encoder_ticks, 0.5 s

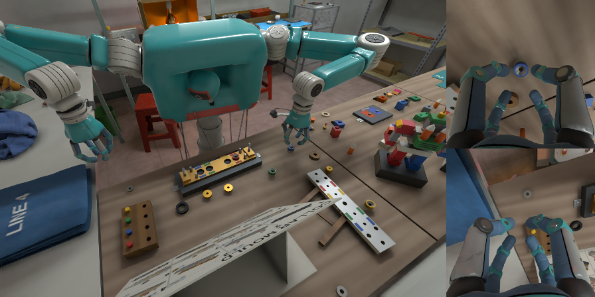R joints 126 104 -121 135 105 -78 8, 308 -376 184, 0 0 -100, 78 63 0, 24, tips 0 -18 123, 19 0 123, 0 19 123, -19 0 123. L joints 65 73 -69 138 -98 83 -78, 310 255 69, -2 0 -100, -92 -38 2, 42, tips 0 27 123, 28 0 123, 0 -28 123, -27 0 123. Torso joints 384. Base. Camera 803 -151 576, -71 19 -68, 29 96 -3
3478,3231,674,3583,3239,1165,2144,24,0,-18,123,19,0,123,0,19,123,-19,0,123,2792,2875,1259,3621,934,2989,1163,42,0,27,123,28,0,123,0,-28,123,-27,0,123,384,0,0,2048

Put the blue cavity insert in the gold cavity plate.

3478,3231,674,3584,3239,1166,2144,25,0,-18,123,19,0,123,0,18,123,-19,0,123,2766,2869,1243,3616,895,2976,1161,42,0,27,123,28,0,123,0,-28,123,-27,0,123,384,0,0,2048
